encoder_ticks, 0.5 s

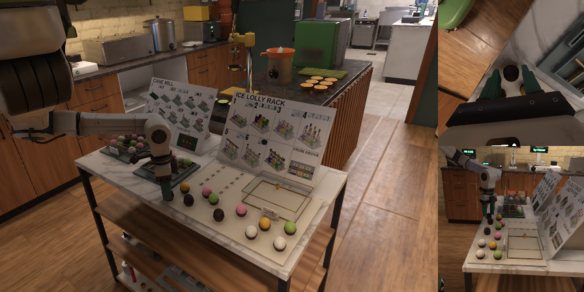R joints -95 63 112 108 -57 -80 8, 621 176 862, 0 0 -100, 49 87 0, 45. Torso joints 547. Base. Camera 279 -555 1450, 55 69 -47, 77 -64 -4
965,2759,3325,3278,1405,1138,2134,45,547,0,0,2048

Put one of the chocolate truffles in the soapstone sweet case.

962,2754,3332,3275,1414,1147,2135,42,547,0,0,2048
